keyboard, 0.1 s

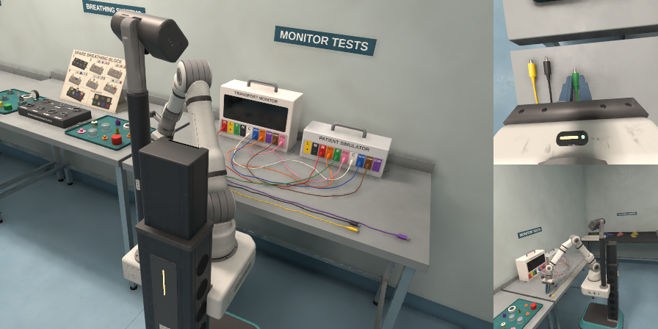R -349 721 1407, -38 91 18, 43 0 90, 11. Base. Camera 1557, 3 47 88, 100 -7 0

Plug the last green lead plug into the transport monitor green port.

> d6 r11 w3 e4 x11
